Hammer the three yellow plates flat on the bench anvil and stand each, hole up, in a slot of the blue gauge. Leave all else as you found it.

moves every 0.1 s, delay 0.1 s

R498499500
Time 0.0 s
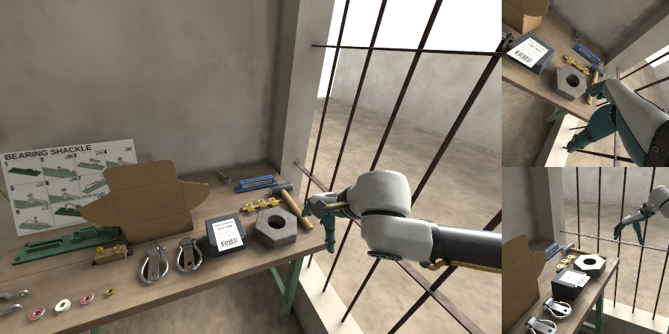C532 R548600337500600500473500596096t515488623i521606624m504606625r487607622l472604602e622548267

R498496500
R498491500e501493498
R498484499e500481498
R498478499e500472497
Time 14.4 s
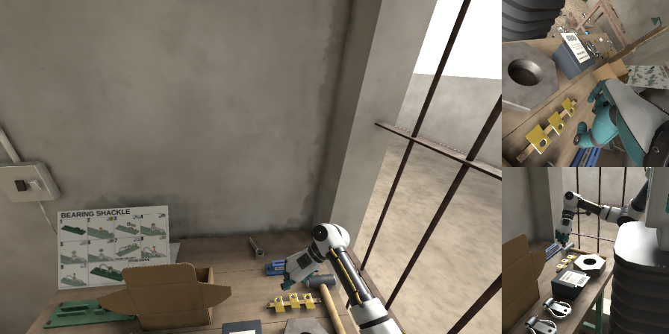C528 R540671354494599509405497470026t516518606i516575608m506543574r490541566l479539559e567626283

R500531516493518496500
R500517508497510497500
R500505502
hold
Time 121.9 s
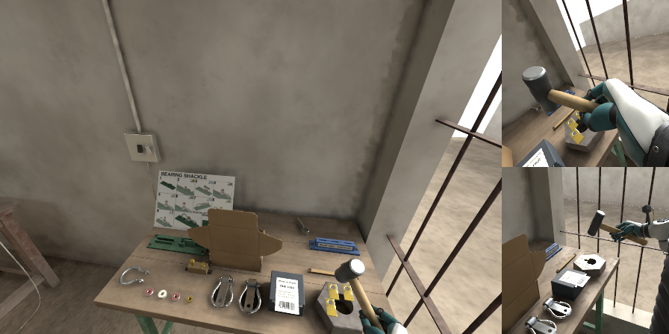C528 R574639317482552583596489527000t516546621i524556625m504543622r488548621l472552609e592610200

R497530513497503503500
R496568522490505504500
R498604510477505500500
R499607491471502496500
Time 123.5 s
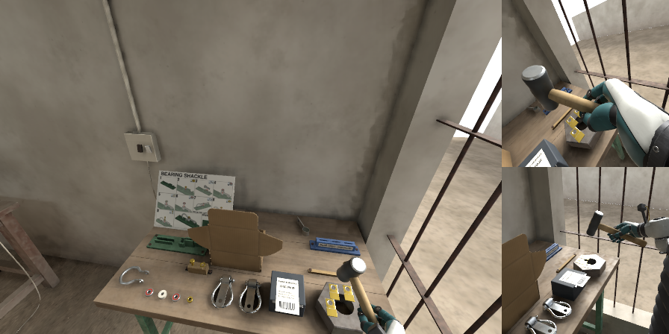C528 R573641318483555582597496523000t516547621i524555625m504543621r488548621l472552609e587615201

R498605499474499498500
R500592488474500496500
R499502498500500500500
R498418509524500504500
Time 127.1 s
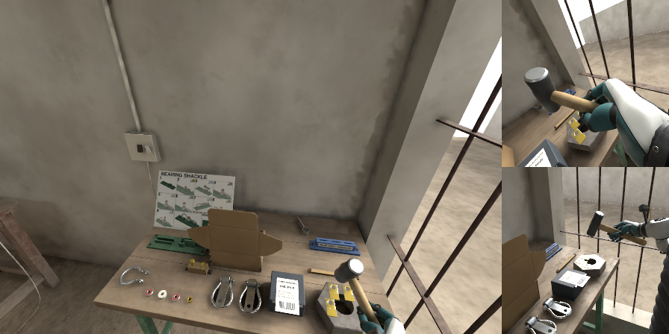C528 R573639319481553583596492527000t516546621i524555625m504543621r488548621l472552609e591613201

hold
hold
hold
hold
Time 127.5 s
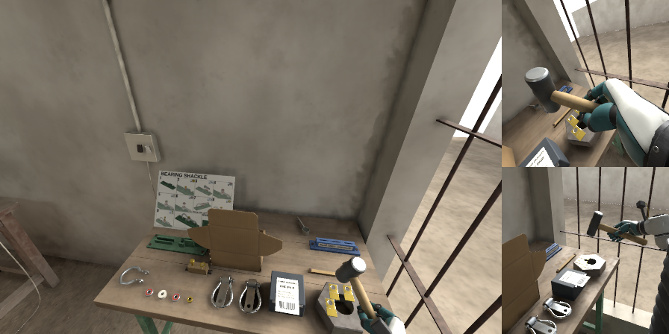C528 R573639319481555581597498524000t516546621i524555625m504543621r488548621l472552609e590614202

hold
R496496500
R496496501
hold
hold
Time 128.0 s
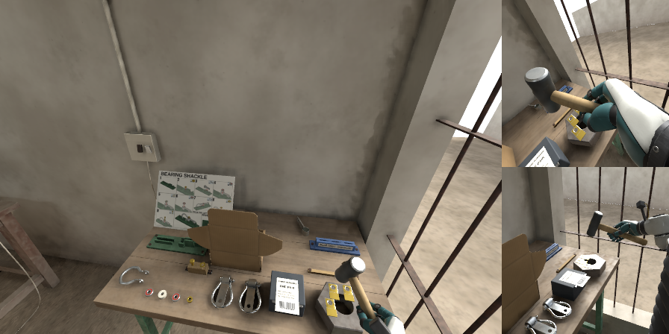C528 R573639319481555581597498525000t516546621i524555625m504543621r488548621l472552609e589614202

hold
R496529510499501499500
R495566517494501498500
R497601505481501496500
R500610489472500494500
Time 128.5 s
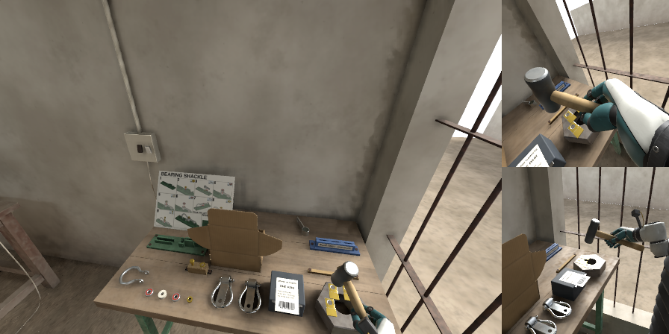C528 R572658323483562576597498524000t516546621i524555625m504543621r488548621l472552609e574625205

R500544491488499498500
R498443508517499503500t503522489i496484493
R499393508527500505500
R499392493523500504500
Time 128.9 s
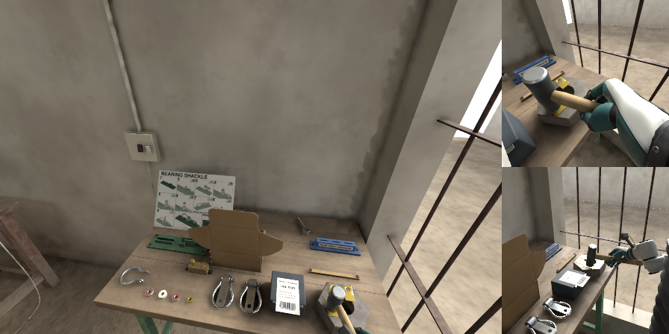C528 R573670321484571569597498524000t515547621i524555625m504544621r488548621l472552609e574626205

R499427483513500502500t503520490i497482493
R497465490
R497487498
hold
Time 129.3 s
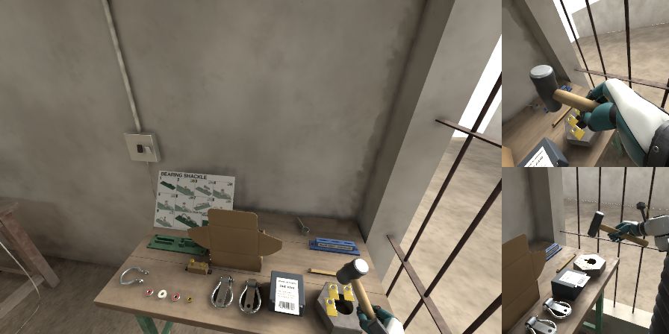C528 R573639319481555581597497524000t516548621i522557626m504544622r488548621l472552609e587615201

hold
B501500499
B507496493
B517491483
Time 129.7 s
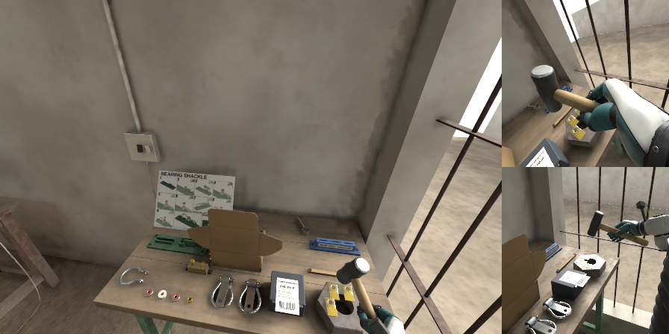C528 R573639319482555581597497524000t515548621i521557626m504544622r488548621l472552609e588615201

B528485473
R499499507 B536480464
R498498506502500501500t502520490 B543476458
B546474455
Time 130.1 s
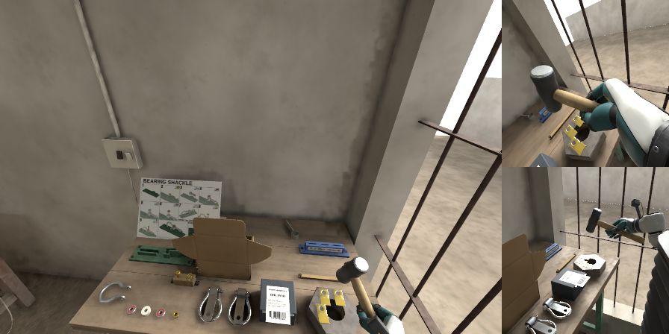C528 R573639320482555581597497524000t515548621i521557626m504544622r488548621l472552609e589616205

R498495497 B546473454
B543475456
B537479462
B529484471
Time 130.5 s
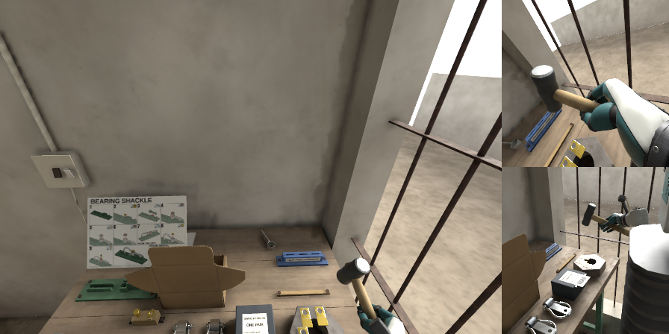C528 R573639318481555581597498524000t515548621i521557626m504544622r488548621l472552609e589614200

B519490481
hold
hold
Rt501519490i498480491
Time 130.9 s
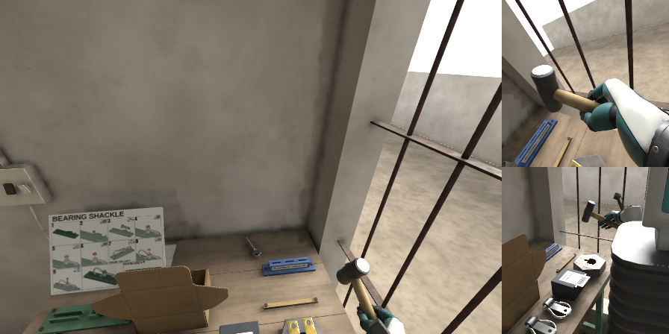C528 R572639317481556581597498524000t515548621i521557626m504544622r488548621l472552609e587615198

hold
hold
Rt501520490i496483493
hold
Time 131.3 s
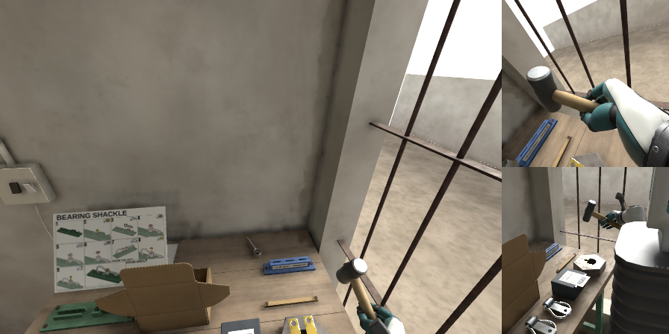C528 R573639319481555581597498524000t515547621i524555625m504543621r488548621l472552609e589615202

hold
Ri501480491
Rt500519491i503477490
R497496500502500499500i501478491
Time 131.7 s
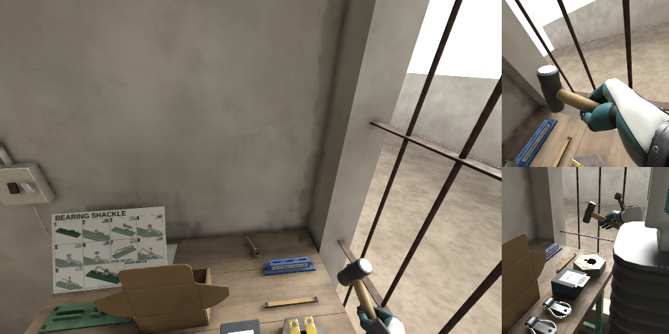C528 R573639319481555581597498524000t515547621i518558626m504544622r488548621l472552609e588615201

R496501504501499500500t500520490i497483493
R492509512499498500500
R486518521497496499500t500520490
R480527530495494498500
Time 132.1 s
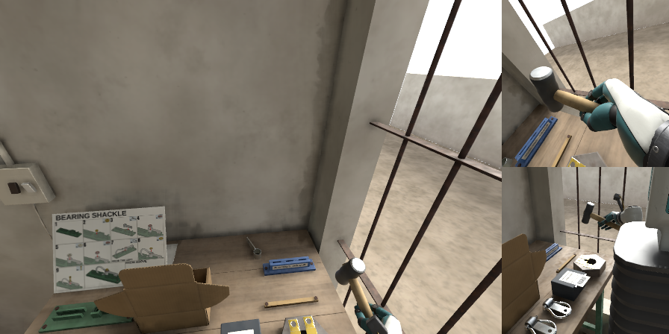C528 R572641321480557580597498525000t515547621i521556625m504543622r488548621l473552609e586618203

R477532535494492498500
R475536538493491498500
R475537539493491498500
R476536539493492498500
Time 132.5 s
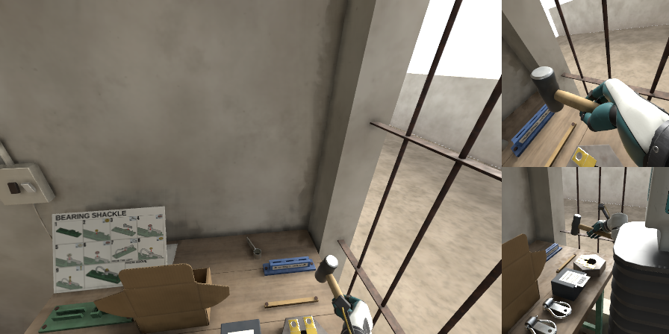C528 R562659336473567569593500537000t515547621i521556625m504543622r488548621l473552609e565634217

R478537537493493500500t499520490i499481492
R481539533491494505500
R489534523491496510500
R498524511491501515500t498520490i497483493
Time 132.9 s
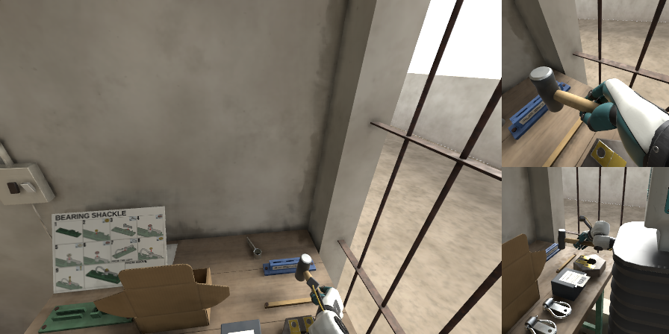C528 R554674349467575557589506544000t515547621i522556625m504543622r488548621l473552609e558639230

R505512501493504517500t504522489
R506503498494505517500
R504498498495506516500t503520489i501479491
R503495499495506515500
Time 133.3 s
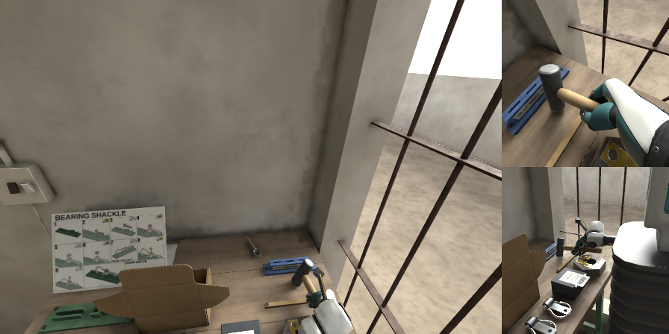C528 R554683351452574547587532539000t516548621i517559626m504544622r488548621l473552609e563638238

R503497498494506513500t500518491i504477491
R503498499494506513500
R503497500494507512500
R504497500493508512500t498517491
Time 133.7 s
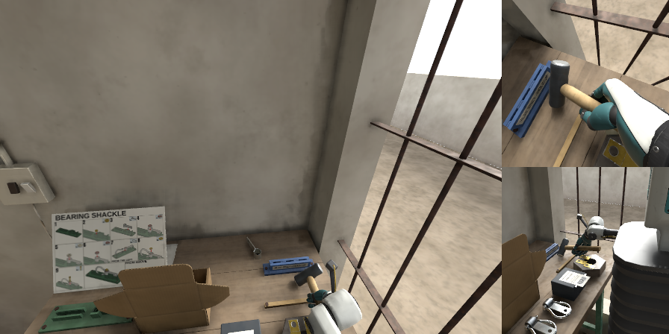C528 R555683351440566545580555525000t517549620i516560625m504544622r488548621l473552609e572636243

R504497501493508511500
R505498502492509510500t497517491i504477491
R506501502492509507500
R508505502491509503500t495517491
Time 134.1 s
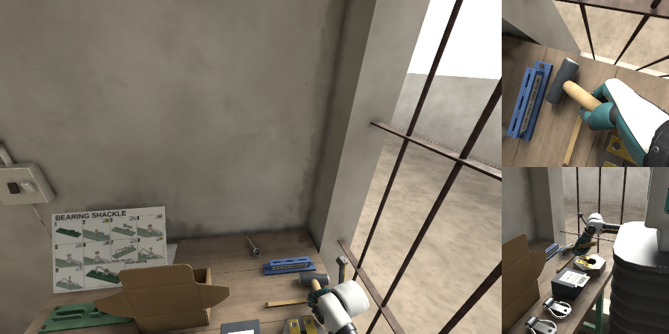C528 R556683352434561544570571507000t518549620i517559625m504544621r488548621l472552609e577633249

R507505501493506500500
R504503500496503499500
hold
R500500499t496517491i499480492
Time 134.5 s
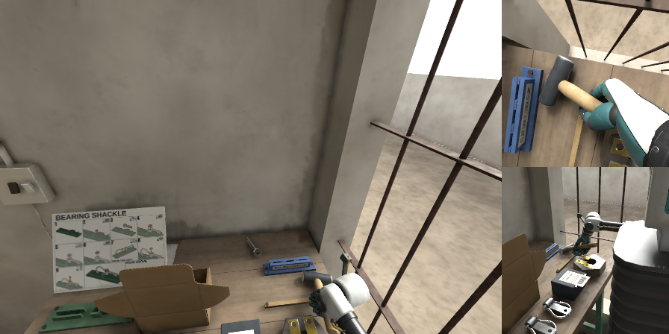C528 R558685353435563543568573496000t516549620i520557625m504543621r488548621l472552609e578633251

hold
R500497499502500500500
Rt496517491i504477490
hold
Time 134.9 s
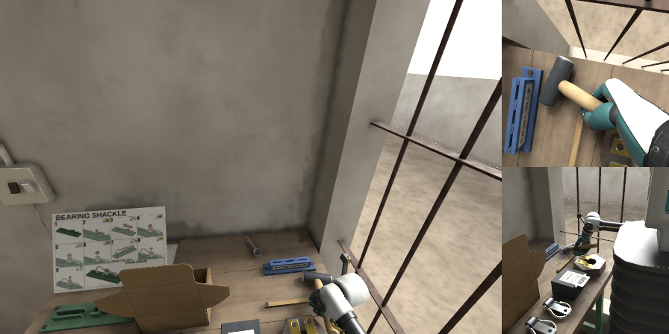C528 R558684353435562544568573497000t515549620i516557625m504544621r488548621l472552609e578633251

Rt495516491
Ri502478490
R500496499502500500500t494516491
hold
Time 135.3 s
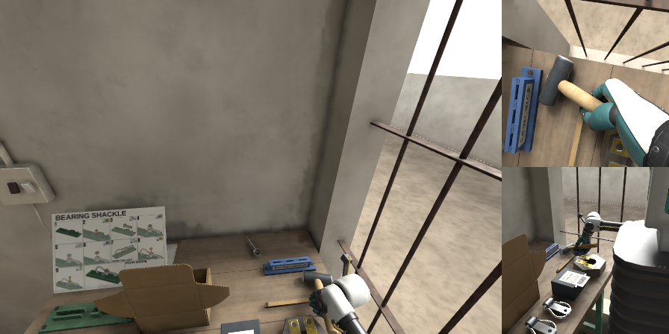C528 R558685353435562544568573497000t515549620i518557625m504544621r488548621l473552609e578633251

Rt493515491i501480491
hold
Rt493514491i500481492
Ri498485494
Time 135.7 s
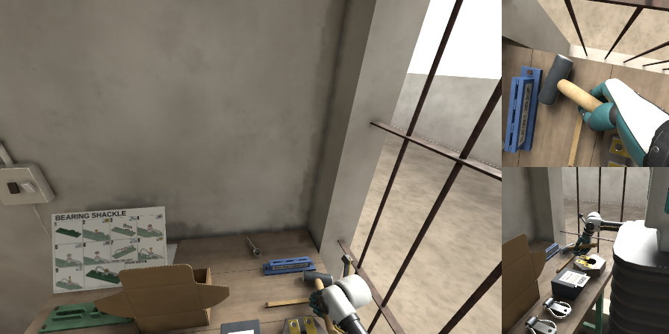C528 R558685352434561544567574497000t515549620i523556625m504544621r488548621l473552609e579632250

R499496500
Rt493513492i501483493
R500496499502500500500t492512492i500484494
Ri499486494
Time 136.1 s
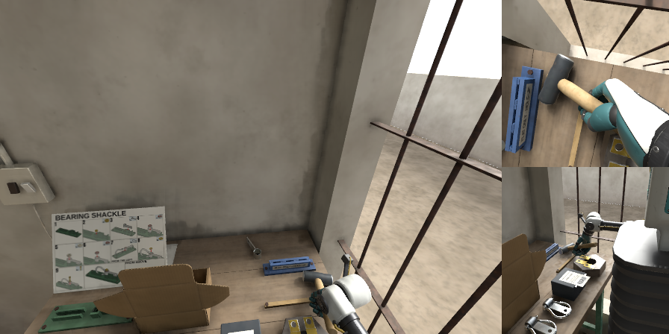C528 R558685353434561544567574497000t515549619i523555625m504544621r488548621l473552609e579632250

Ri498488495m499500500
Ri497489496
hold
Rt493511493i498488496m500500501
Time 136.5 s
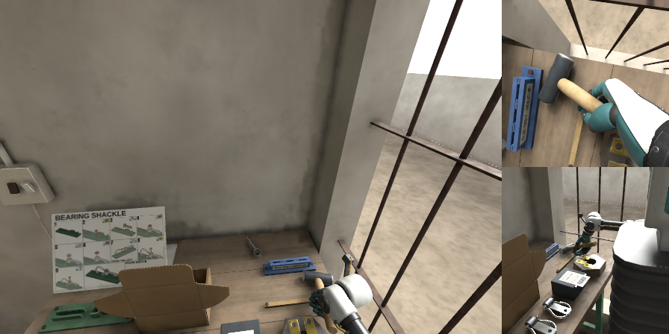C528 R558684353433560544566575498000t515550618i523556625m504544621r488548621l473552609e579632250

R499499499500500498500t496505496i499494498m499500501
Rt499498499i501501501m499501501
Rt499495499i501504501m498503500r500502500l500502500
Rt499493500i501506501m498506501r500504500l500504500
Rt498487502i501509500m496517504r499511500l499511500
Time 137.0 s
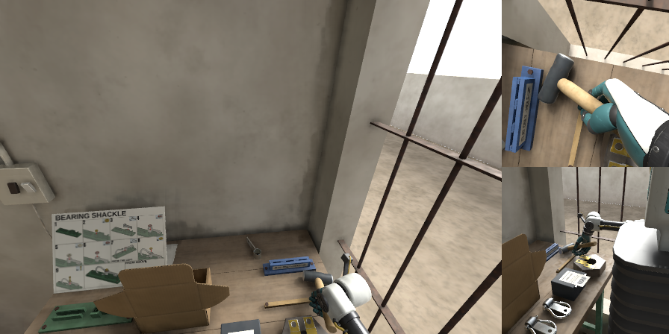C528 R558684353434561543567574497000t516548617i524559626m504543621r488548621l473552609e579632251

Rt498482505i500507499m498516504r499513500l500511500
Rt499487505i499505499m500509501l500509501
Rt500493504i498502499m501507501r501506500l501505501
R502501498496500493500t501497502i497500499r501503500
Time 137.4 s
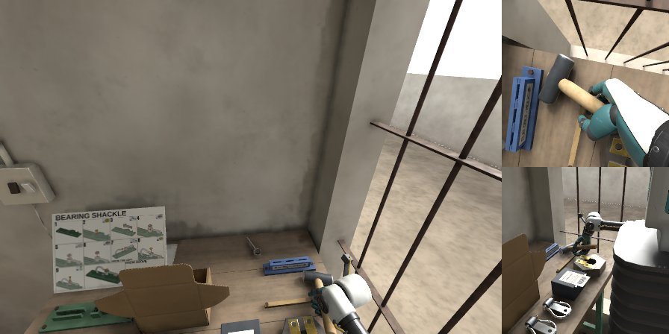C528 R558684353434561544567574498016t514532621i524567626m501559624r487561621l472563609e579632251

R509507493490497483500t501499501i497499499m501504501l500501500
R513511490487493475500t501499501i497497499m501502501
R514511489487491471500i498499500m502501500
R512508493488489470500t500500501i500499501
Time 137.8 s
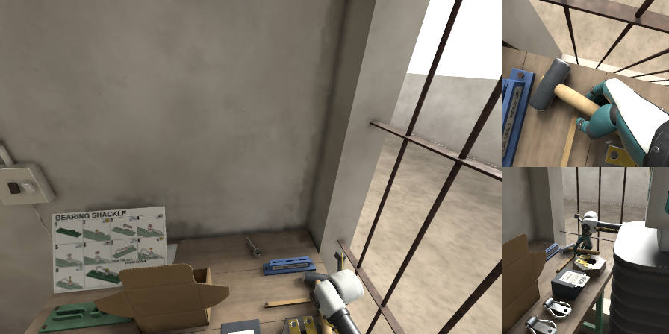C528 R562687350446577534581558494020t515529623i520565624m503563625r487564621l472566609e572635254

R510505497489488468500t500502501i501498501m501500500
R508503500490488469500t500504500i502498501
R505502501491488471500
R503501501494491478500t500492499i501511500m500510500r500511500l501511500
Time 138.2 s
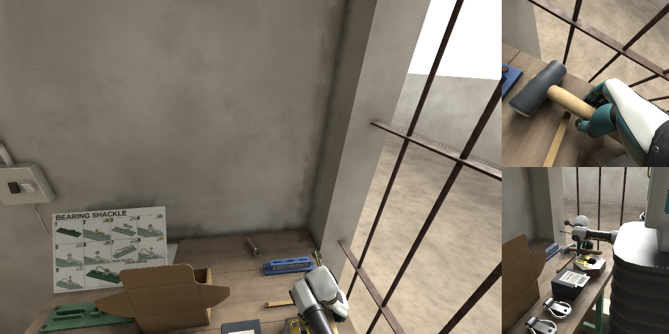C528 R568691348481597514598519503021t515528625i520564625m504563625r487564621l472566609e556638260

R501501500497495488500t500489499i500511500m500512500
Rt500488500m500512500r500510500l500510500
R500499499t500495500m500506500
Rt500499500
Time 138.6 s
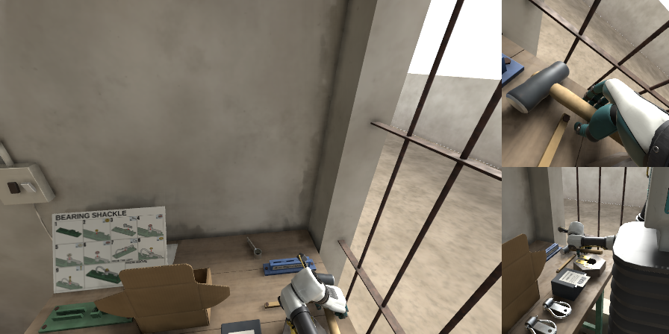C528 R570691348500600507599500511040t515519624i521574625m504574625r487574621l473576609e550638261

Rt500501500
R499493499
R499481500
R498468503499497500500
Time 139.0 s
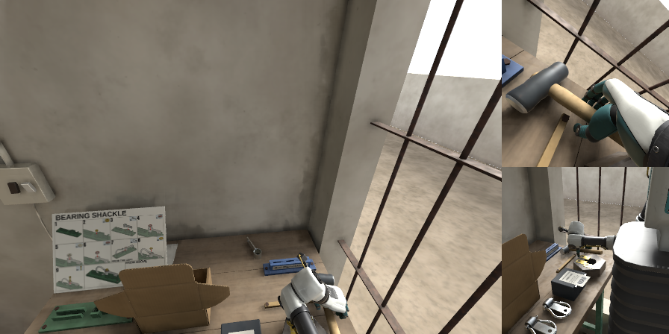C528 R570690348499600508599500511042t515518624i521575625m504576625r487575621l472577610e550638261

R495458509497493500500m500499500
R492456513495490499500
R491464514495488499500
R493477511496490499500
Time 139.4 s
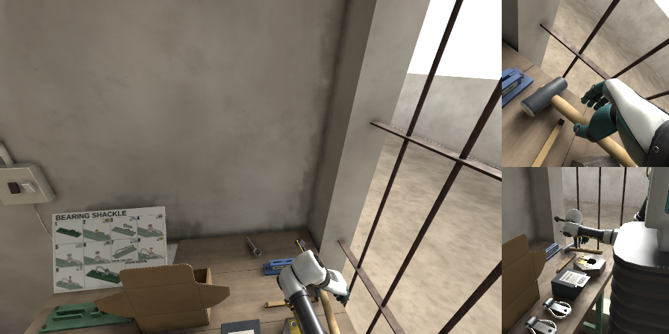C528 R568674352499600503598500521042t515518624i521575625m504575625r487575621l472577610e550637265

R496488506
hold
R499498499500500500500
hold
hold
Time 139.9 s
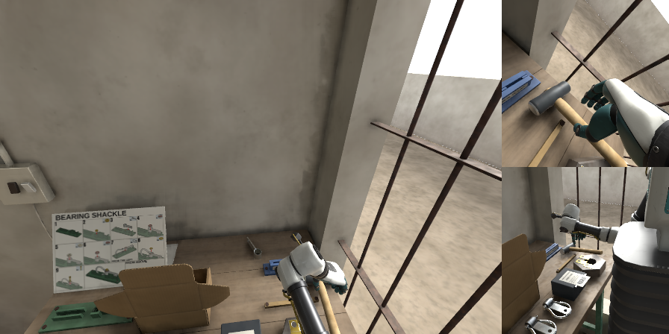C528 R567670354500600500596500528042t515518624i521575625m504575625r487575621l472577610e549636268

Rt500498501i499504501m500497499
Rt500489502i498514502m500484489r500490497l501496499
Rt500478501i496520501m501470470r501470479l504476491
Rt500474498i495525497m502473459r502465458l507463474
Rt500480497i496518496m502485463r504476454l505469458
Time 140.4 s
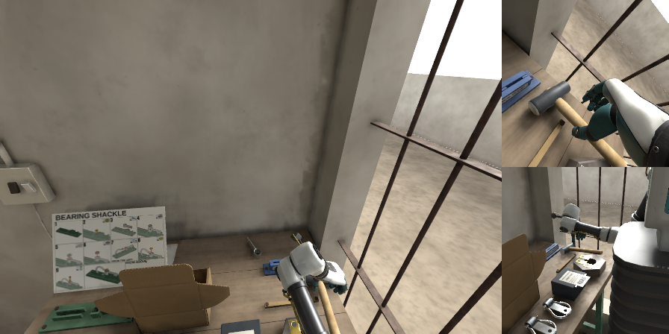C528 R567670354500600500596500528050t515508626i519588627m504558613r486563616l474570608e549636268

Rm501496481r503493467l503486462
Rm501498493r500500484l501498476
Rm500500496
Rl501500496
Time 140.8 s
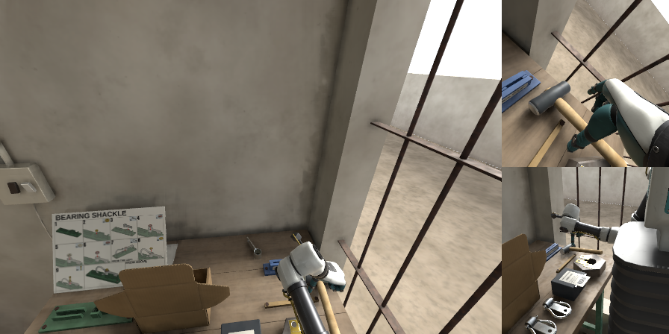C528 R567670354500600500596500528071t515488623i515605624m506543578r491540569l478539564e549636268

R499498500500498500500t500510501i500490502
R496494501500490500500t500516500i500482498l500500499
R493489503500481500500t500515499i500483497
R489485504500470499500t500511494i500487489
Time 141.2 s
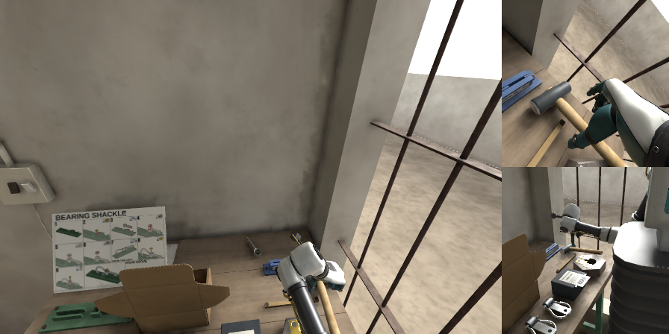C528 R566670355500600500594500533058t515497624i515596625m506543574r490540567l479539560e549636267

R486482504500461499500t501512487i501488485
R483484502500456500500t501511485i501490487
R481488501500454500500t501510488i501497493
R481494498500453500500t500505494i500498498
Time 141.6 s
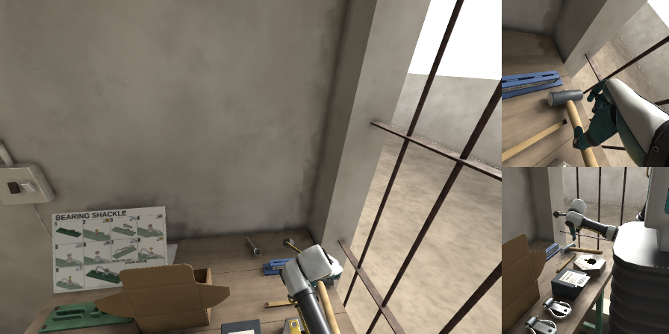C528 R561664357501600500566500575032t516513613i516577609m506543574r490540567l479539560e554638261

R480499496500454501500t499499501i500498500
R479502495500453501500t500503499i501493498m500500498r500501498l500500498
R479502496500453501500t500501499i500499500m500501500r500501499l500500499
R480502495500454501500i500501500m500500501l500500501
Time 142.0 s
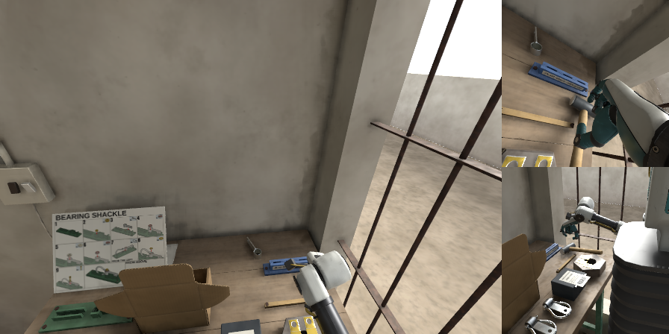C528 R553663356501600500505500600027t516517608i516574607m506543574r490540566l479539559e565637256

R480503492500453501500m500500501r500500501l500500501
R481506486500453501500
R482508481499453501500
R483511476499453501500
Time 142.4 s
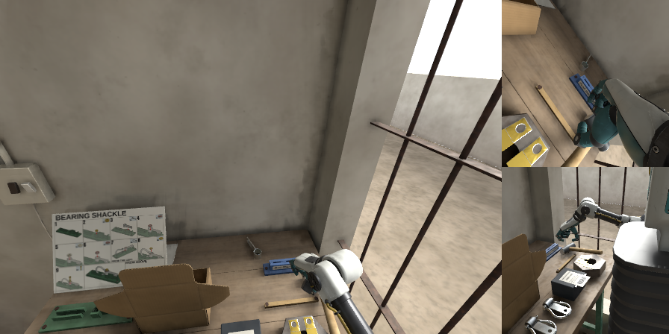C528 R545665352501600501442500582025t516519606i516575607m506544575r490540566l479539560e577632257

R484511475499454501500
R485512475499455501500
R486510477499458501500
R488508481499466501500
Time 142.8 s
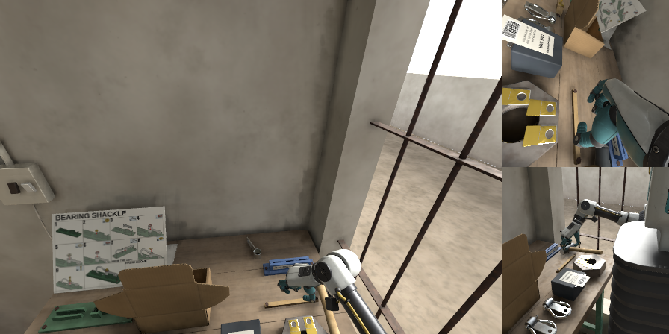C528 R538670342500600501403500522025t516519606i516575607m506544574r490540566l479539560e578630262

R491506485499475500500
R495503491499486500500
hold
R499499499499499500500
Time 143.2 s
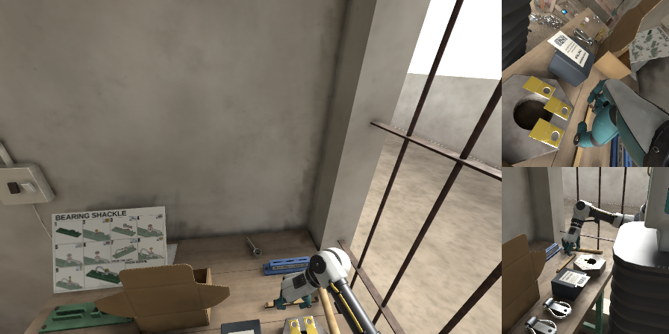C528 R535673337500600501400500492025t516519606i516575607m506544574r490540566l479539560e574631264

hold
hold
R500507492
R501515486
